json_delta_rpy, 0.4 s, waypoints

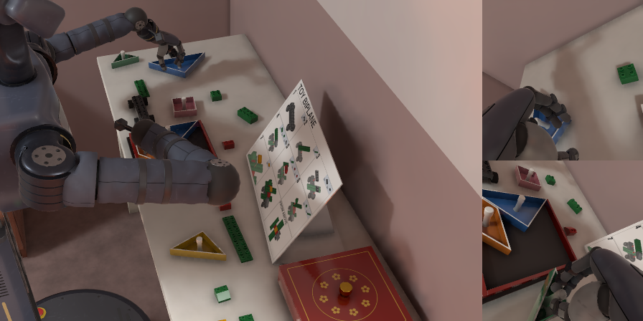R 377 89 101, 1 -1 -100, 79 61 0, 6, tips 15 35 124, 24 56 125, 6 57 125, -10 41 57, -21 40 52. L 501 592 90, 0 -2 -100, -94 -34 1, 35, tips 15 -22 124, 24 -72 125, 6 -72 125, -10 -40 66, -21 -39 60. Camera 108 -1206 1304, 25 70 -67, 94 -33 1

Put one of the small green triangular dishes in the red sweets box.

{"right": {"position": {"x": 7.3, "y": 82.1, "z": 0.0}, "rotation": {"roll": 0.1, "pitch": 0.2, "yaw": 29.8}, "grip": 0.00, "thumb": {"thumb_x": 1.7, "thumb_y": 11.6, "thumb_z": -4.1}, "index": {"index_x": -1.6, "index_y": -7.0, "index_z": -2.4}, "middle": {"middle_x": -1.0, "middle_y": -6.0, "middle_z": -4.0}, "ring": {"ring_x": -1.0, "ring_y": 1.4, "ring_z": -1.3}, "little": {"little_x": -0.2, "little_y": 1.5, "little_z": -1.4}}, "left": {"position": {"x": 45.4, "y": 84.8, "z": -10.0}, "rotation": {"roll": 1.3, "pitch": 0.0, "yaw": 25.4}, "thumb": {"thumb_x": 0.1, "thumb_y": -0.2, "thumb_z": 0.0}, "middle": {"middle_x": 0.0, "middle_y": -0.1, "middle_z": 0.0}, "ring": {"ring_x": -0.2, "ring_y": 0.4, "ring_z": -0.9}, "little": {"little_x": 0.2, "little_y": 0.3, "little_z": -1.5}}}
